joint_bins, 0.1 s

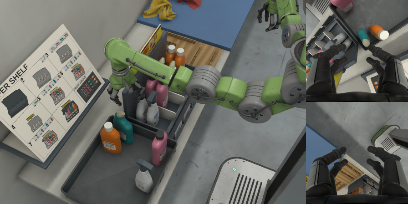R joints 64 -28 80 56 127 139 -71, 250 -538 211, 0 0 -100, -70 71 0, 50, tips 18 -33 146, 18 33 147, -18 33 147, -18 -33 146. L joints 3 35 45 24 132 135 -4, 642 214 276, -5 -4 -100, 66 75 -6, 52, tips 18 34 147, 18 -34 146, -18 -34 147, -18 34 147. Torso joints 839. Base. Camera 200 914 1311, 26 -55 -79, -91 -42 0

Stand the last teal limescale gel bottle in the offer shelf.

128 128 128 128 128 128 128 101 128 128 128 128 128 128 128 128 128 128 128 128 129 132 123 125 133 119 106 106 128 128 128 128 128 128 128 128 128 128 128 128 128 128 128 128
